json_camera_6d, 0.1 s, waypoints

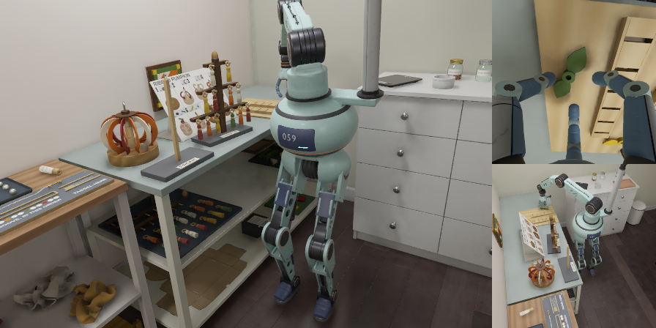R 225 -375 1981, 7 92 40, -86 26 -45, 58, tips 0 -37 146, 32 18 146, -32 19 146. Base. Camera 1283, -7 -91 -40
{"arm": {"position": [0.225, -0.375, 1.981], "rotation": [0.511, 0.309, -0.802, -0.857, 0.258, -0.446], "gripper": 0.058, "thumb": [0.000, -0.037, 0.146], "index": [0.032, 0.018, 0.146], "middle": [-0.032, 0.019, 0.146]}, "base": [0.000, 0.000, 0.000]}

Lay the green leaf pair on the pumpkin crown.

{"arm": {"position": [0.225, -0.370, 1.985], "rotation": [0.511, 0.309, -0.802, -0.857, 0.258, -0.446], "gripper": 0.058, "thumb": [0.000, -0.036, 0.146], "index": [0.032, 0.019, 0.147], "middle": [-0.032, 0.019, 0.146]}, "base": [0.000, 0.000, 0.001]}
